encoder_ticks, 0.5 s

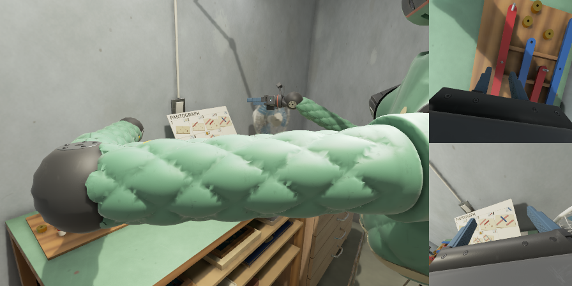R joints -28 56 47 127 50 -34 -146, 623 -668 1182, 100 -3 -7, -5 -97 -23, 110. L joints 86 27 -93 88 -110 98 127, 880 103 961, 14 33 -93, 92 -39 0, 38. Torso joints 685. Camera 308 676 1345, 35 -89 -28, -93 -37 0
1733,2688,2585,3488,2614,1658,381,110,3031,2356,995,3045,797,3165,3494,38,685

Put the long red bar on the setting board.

1732,2688,2585,3488,2614,1658,381,110,3006,2360,983,3031,775,3137,3487,38,685
